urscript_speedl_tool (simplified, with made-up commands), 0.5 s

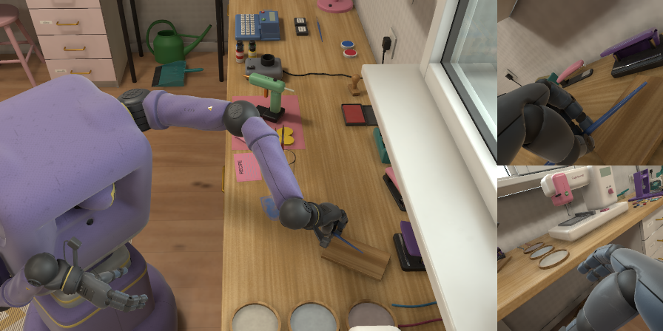R -276 1004 657, 72 51 46, 55 -2 -84, 83, tips 17 -11 104, 26 92 107, 7 92 107. L 214 999 815, 18 98 10, -71 20 -68, 2, tips 17 -30 105, 26 -48 106, 7 -48 106. Camera 1069, 0 68 73, 100 0 0

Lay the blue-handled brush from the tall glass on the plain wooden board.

right: speedl(in_tool([0.000, 0.000, 0.000, 0.00, 0.00, 0.00]), a=5)
right: rq_move(0)
right: set_thumb([0.000, 0.000, 0.000])
right: set_index([0.000, 0.000, 0.000])
right: set_middle([0.000, 0.000, 0.000])
left: speedl(in_tool([0.119, -0.029, 0.018, 0.16, 0.05, 0.65]), a=5)
left: rq_move(254)
left: set_thumb([0.000, 0.000, 0.000])
left: set_index([0.000, 0.000, 0.000])
left: set_middle([0.000, 0.000, 0.000])
